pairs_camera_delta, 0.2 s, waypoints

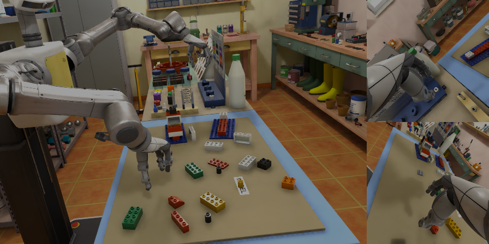R -78 151 850, 11 92 37, 47 -38 80, 78, tips 11 4 134, 26 98 135, 7 98 135, -11 43 71. L 77 -277 1445, 9 92 37, -98 2 19, 44, tips 14 -21 134, 26 -81 135, 7 -81 135, -11 -44 71. Base. Camera 520, -9 -92 -37

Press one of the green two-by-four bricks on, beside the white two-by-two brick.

R: position x=-23 y=+22 z=-43 rotation rx=-0.8 ry=-6.7 rz=-2.1 grip=+1 thumb thumb_x=+0 thumb_y=+1 thumb_z=+0 index index_x=-1 index_y=+0 index_z=+0 middle middle_x=+0 middle_y=+0 middle_z=+0 ring ring_x=+0 ring_y=+0 ring_z=+0 | L: position x=+0 y=+0 z=+0 grip=-1 thumb thumb_x=+0 thumb_y=+1 thumb_z=+0 index index_x=+0 index_y=-1 index_z=+0 ring ring_x=+0 ring_y=+0 ring_z=-1 | base forward=+0 left=+0 turn_left=+0.0
